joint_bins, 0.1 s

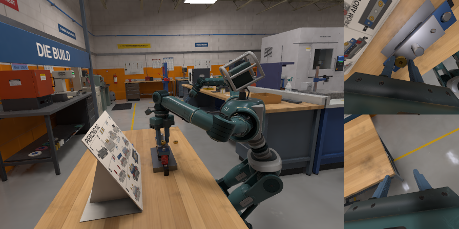R joints 0 119 25 122 -74 59 34, 442 -296 186, 63 11 -77, 18 -98 1, 62. L joints 130 71 -108 98 -75 108 -7, 406 405 121, 0 0 -100, -55 -83 0, 36. Torso joints 266. Base. Camera 130 1196 445, 27 -94 -23, -96 -27 -4

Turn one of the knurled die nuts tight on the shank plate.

128 128 128 128 128 128 128 144 128 128 129 128 128 128 170 84 128 128 128 128
